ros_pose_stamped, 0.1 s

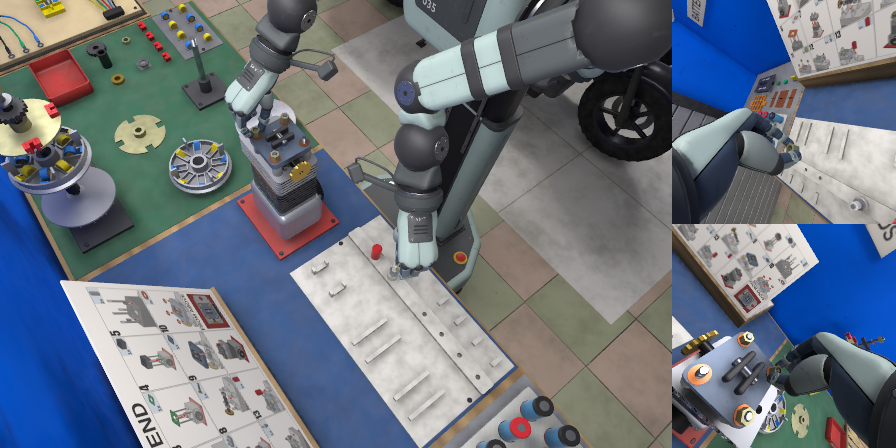R 503 -30 260, -1 0 -100, 100 7 -1, 1, tips 14 31 104, 14 52 105, 5 37 53, -8 36 47. L 447 290 213, 0 0 -100, -52 -85 0, 3, tips 14 -28 104, 13 -49 105, 6 -38 53, -9 -36 47. Base. Camera 723 452 880, -31 -37 -88, -80 59 4
right_pose: {position: {x: 0.5026, y: -0.0297, z: 0.2605}, orientation: {x: -0.682, y: -0.731, z: 0.004, w: 0.003}}
right_gripper: {position: 0.0012}
right_thumb: {thumb_x: 0.0140, thumb_y: 0.0308, thumb_z: 0.1043}
right_index: {index_x: 0.0136, index_y: 0.0516, index_z: 0.1051}
right_middle: {middle_x: 0.0050, middle_y: 0.0375, middle_z: 0.0528}
right_ring: {ring_x: -0.0081, ring_y: 0.0356, ring_z: 0.0469}
left_pose: {position: {x: 0.4466, y: 0.2903, z: 0.2125}, orientation: {x: 0.963, y: -0.269, z: 0.001, w: 0.000}}
left_gripper: {position: 0.0026}
left_thumb: {thumb_x: 0.0136, thumb_y: -0.0285, thumb_z: 0.1038}
left_index: {index_x: 0.0134, index_y: -0.0490, index_z: 0.1053}
left_middle: {middle_x: 0.0058, middle_y: -0.0383, middle_z: 0.0525}
left_ring: {ring_x: -0.0086, ring_y: -0.0358, ring_z: 0.0472}
base: {forward: 0.0000, left: 0.0000, turn_left: 0.000}

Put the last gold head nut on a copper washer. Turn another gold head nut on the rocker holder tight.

right_pose: {position: {x: 0.5040, y: -0.0292, z: 0.2609}, orientation: {x: -0.827, y: -0.563, z: 0.003, w: 0.002}}
right_gripper: {position: 0.0000}
right_thumb: {thumb_x: 0.0145, thumb_y: 0.0408, thumb_z: 0.1007}
right_index: {index_x: 0.0149, index_y: 0.0411, index_z: 0.1016}
right_middle: {middle_x: 0.0050, middle_y: 0.0375, middle_z: 0.0527}
right_ring: {ring_x: -0.0081, ring_y: 0.0351, ring_z: 0.0473}
left_pose: {position: {x: 0.4466, y: 0.2905, z: 0.2124}, orientation: {x: 0.963, y: -0.270, z: 0.001, w: 0.000}}
left_gripper: {position: 0.0000}
left_thumb: {thumb_x: 0.0148, thumb_y: -0.0393, thumb_z: 0.1001}
left_index: {index_x: 0.0151, index_y: -0.0383, index_z: 0.1013}
left_middle: {middle_x: 0.0058, middle_y: -0.0377, middle_z: 0.0528}
base: {forward: 0.0000, left: -0.0001, turn_left: 0.000}
